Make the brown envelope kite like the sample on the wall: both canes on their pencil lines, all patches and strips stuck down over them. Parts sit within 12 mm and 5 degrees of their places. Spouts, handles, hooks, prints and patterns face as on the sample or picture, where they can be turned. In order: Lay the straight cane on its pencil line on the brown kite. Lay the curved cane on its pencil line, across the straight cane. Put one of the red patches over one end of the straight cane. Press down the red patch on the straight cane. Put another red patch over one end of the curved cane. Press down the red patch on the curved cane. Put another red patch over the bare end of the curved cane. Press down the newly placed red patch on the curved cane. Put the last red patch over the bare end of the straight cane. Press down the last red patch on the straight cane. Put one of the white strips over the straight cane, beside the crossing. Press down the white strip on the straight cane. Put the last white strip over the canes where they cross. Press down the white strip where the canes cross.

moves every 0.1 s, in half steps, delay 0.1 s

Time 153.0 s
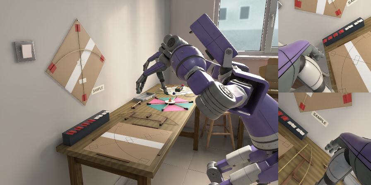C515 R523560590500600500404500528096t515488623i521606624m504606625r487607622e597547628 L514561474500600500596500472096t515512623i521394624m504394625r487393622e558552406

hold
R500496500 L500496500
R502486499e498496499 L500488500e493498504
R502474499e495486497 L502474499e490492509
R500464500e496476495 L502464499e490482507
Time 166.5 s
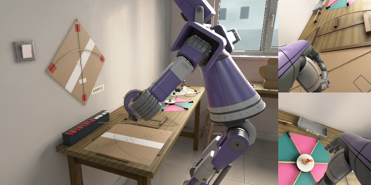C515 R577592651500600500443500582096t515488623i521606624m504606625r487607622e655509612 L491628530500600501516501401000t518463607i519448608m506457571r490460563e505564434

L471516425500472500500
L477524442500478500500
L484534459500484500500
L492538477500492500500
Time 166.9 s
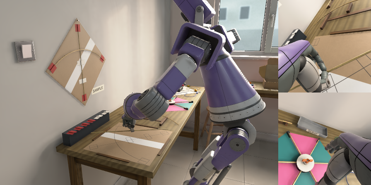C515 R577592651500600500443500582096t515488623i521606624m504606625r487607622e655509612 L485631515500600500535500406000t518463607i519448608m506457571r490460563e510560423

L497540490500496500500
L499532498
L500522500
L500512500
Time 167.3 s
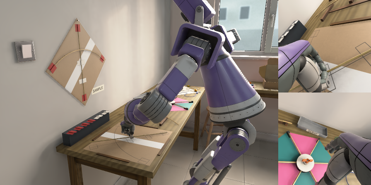C515 R577592651500600500443500582096t515488623i521606624m504606625r487607622e655509612 L484639512500600500539500408000t518463607i519448608m506457571r490460563e512562423

hold
L500500500
hold
hold
L502502499500498500500
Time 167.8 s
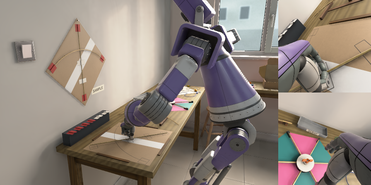C515 R577592651500600500443500582096t515488623i521606624m504606625r487607622e655509612 L484640512500600500539500408000t518463607i519448607m506457571r490460563e512562423

L504508499500496500500
L506510498e502502501
L504508499500498500500e499500502
hold
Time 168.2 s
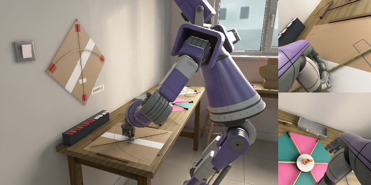C515 R577592651500600500443500582096t515488623i521606624m504606625r487607622e655509612 L485641512500600500540500409000t518463607i519448607m506457571r490460563e513563424

Li500501500r500500499
Lt500499500i500501500
Lt500501500i500499500r500500501
Lt500502500r500500501
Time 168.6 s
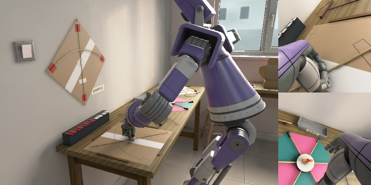C515 R577592651500600500443500582096t515488623i521606624m504606625r487607622e655509612 L485642512500600500541500409000t518463607i519448608m506457571r490460563e513563424

Lt500503500i500498499
Lt500503500i499497500
Lt500505500i499493500
Li499492500m500500502r500500501
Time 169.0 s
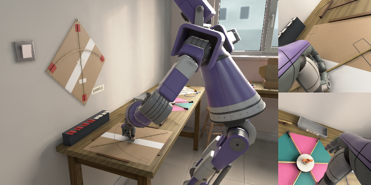C515 R577592651500600500443500582096t515488623i521606624m504606625r487607622e655509612 L485642511500600500541500409000t517466606i519445607m506457571r490460564e513563424

Lt500502500i499493500r500500502
Lm500500502
Lm500500502
L500496500
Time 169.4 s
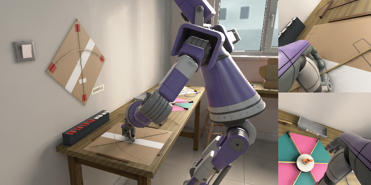C515 R577592651500600500443500582096t515488623i521606624m504606625r487607622e655509612 L485642511500600500541500409007t517469606i518438607m506457573r490460565e513563424

L500488500
L500472500
L500456500
L498454501
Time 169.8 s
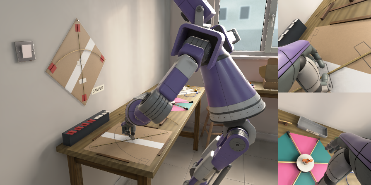C515 R577592651500600500443500582096t515488623i521606624m504606625r487607622e655509612 L485638512500600500541500409007t517469606i518437607m506457574r490460566e512562423

L500458500
L500474500
L500488500
hold
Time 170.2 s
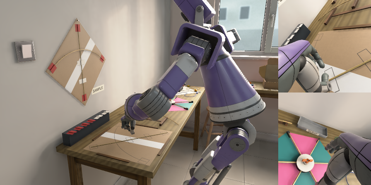C515 R577592651500600500443500582096t515488623i521606624m504606625r487607622e655509612 L485631511500600500541500409007t517469606i518437607m506457574r490460566e511558420

L500500500
hold
Lt500502503i499497505
Lt500513513i497485515
Lt501526518i496468517
Lt500536513i498464510
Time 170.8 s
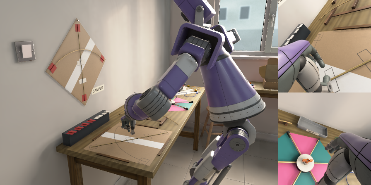C515 R577592651500600500443500582096t515488623i521606624m504606625r487607622e655509612 L485631511500600500541500409018t518476615i515428619m506457574r490460566e511558420

Lt500530505i501476502
Lt497519499i501488498
Li501495499
Lt498503499
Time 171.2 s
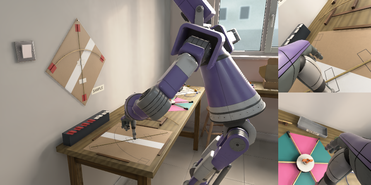C515 R577592651500600500443500582096t515488623i521606624m504606625r487607622e655509612 L485631511500600500541500409069t516510624i515396624m506457574r490460566e511558420

L501500502t499495501i500507502
L503498512500502500500t500489501i500512502
L508494527502506499500t500485501i500511501
L515488552506512500500t500488500i500511500
L521484575508518500500t500489500i500511500
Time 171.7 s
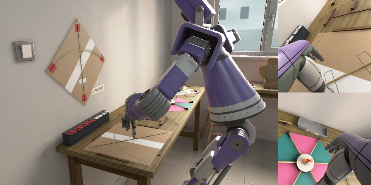C515 R577592651500600500443500582096t515488623i521606624m504606625r487607622e655509612 L486630514500600501539501408055t515501625i515405626m506457574r490460566e511559422

L529480596512522499500t500488500i500512500
L533478609515526500500t500487500i500511500
L535476619515528500500t500489500i500511500
L533476619515528500500t500491500i500512500
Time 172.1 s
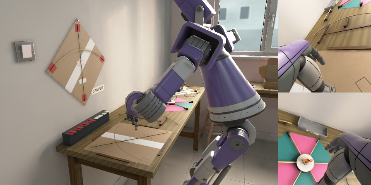C515 R577592651500600500443500582096t515488623i521606624m504606625r487607622e655509612 L491626533501600509525508403034t515487625i515419626m506457574r490460566e507566433

L534476621514528498500t500492500i500512500
L533476619514528498500t500491500i500506500e473510597
L533474619515528500500t500492500i500506500e476504600
L535476619515528500500t500493498i501510498m500500499e483502602
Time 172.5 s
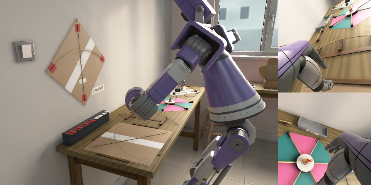C515 R577592651500600500443500582096t515488623i521606624m504606625r487607622e655509612 L499621558505598518505517402017t515476625i515432626m506457574r490460566e502570452

L535486617515528500500t500499500i500502500m499500500e492500606
L531500612515526500500t500496499i500504499e500498604
L528514598515524500500t501487497i502511497m500500498r500500498
L523524581512520499500t500501500i499500500m501500500r500500501
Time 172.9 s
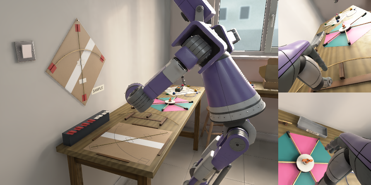C515 R577592651500600500443500582096t515488623i521606624m504606625r487607622e655509612 L506618583509596526485527405009t515471624i516437625m506457574r490460566e500570475

L514526558508514500500t500503501i499496501m500500501
L510524537506510500500t499507502
L505516517
hold
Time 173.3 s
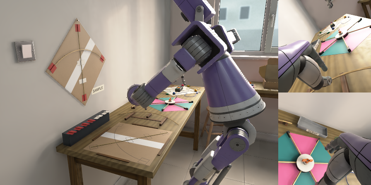C515 R577592651500600500443500582096t515488623i521606624m504606625r487607622e655509612 L510623597513594531474533409007t515470624i515438625m506457574r490460566e505571489

hold
hold
L501508502
L502518506
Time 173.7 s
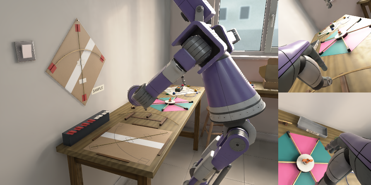C515 R577592651500600500443500582096t515488623i521606624m504606625r487607622e655509612 L511624597513594531474534410009t515471624i515437625m506457575r490460566e506571490

L503530510
L503536512
L503534512
L502522508
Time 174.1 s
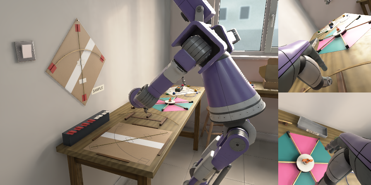C515 R577592651500600500443500582096t515488623i521606624m504606625r487607622e655509612 L511630599514594531474534410009t515471624i515437625m506457575r490460566e509573493

L502516506
L499510502
hold
hold
